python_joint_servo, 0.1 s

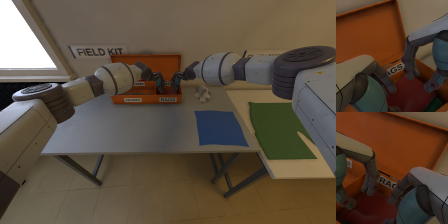R joints 114 23 -117 63 90 -23 42, 980 -43 925, 4 30 -95, 98 18 9, 31, tips 21 33 153, 30 83 154, 6 84 154. L joints 99 26 -87 64 69 -39 40, 974 46 923, 3 -29 -96, -98 16 -8, 31, tips 21 -32 153, 30 -84 155, 6 -84 155. Torso joints 481. Base. Head 0 45. Camera 197 0 1446, 71 0 -71, 0 -100 0
right.servo_j([1.995, 0.400, -2.040, 1.098, 1.569, -0.405, 0.737])
right.gripper.move(0.031)
right.move_thumb(0.021, 0.033, 0.153)
right.move_index(0.030, 0.083, 0.154)
right.move_middle(0.006, 0.084, 0.154)
left.servo_j([1.735, 0.460, -1.514, 1.122, 1.212, -0.680, 0.690])
left.gripper.move(0.031)
left.move_thumb(0.021, -0.032, 0.153)
left.move_index(0.030, -0.084, 0.155)
left.move_middle(0.006, -0.084, 0.155)
torso.move(0.481)
base.move(0.000, 0.000, 0.000)
head.move(0.001, 0.786)

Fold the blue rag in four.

right.servo_j([2.006, 0.401, -2.045, 1.103, 1.605, -0.422, 0.718])
left.servo_j([1.739, 0.465, -1.511, 1.129, 1.221, -0.693, 0.688])
left.move_index(0.030, -0.084, 0.154)
